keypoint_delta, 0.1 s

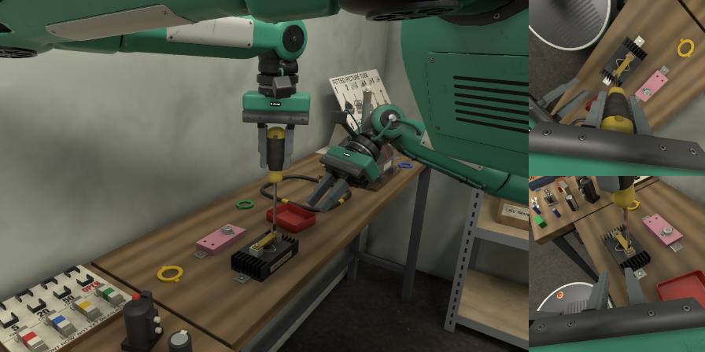R 104 312 676, -65 63 -41, -53 1 85, 24. L 19 219 654, -2 100 0, -99 -2 13, 31. Camera 414, 0 35 94, 100 0 0

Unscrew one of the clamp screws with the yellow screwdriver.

R500500500 L499506501533500496471499500
